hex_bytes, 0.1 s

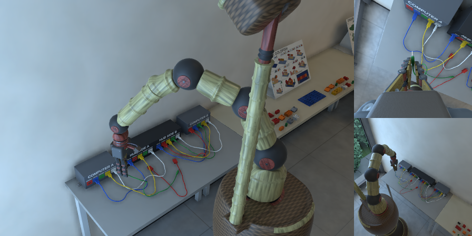R -211 1240 1212, 1 100 0, 35 0 94, 9. Base. Camera 1423, 2 61 79, 100 -3 0

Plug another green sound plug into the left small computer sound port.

8CB8018D17FD8038D8FFF800800800
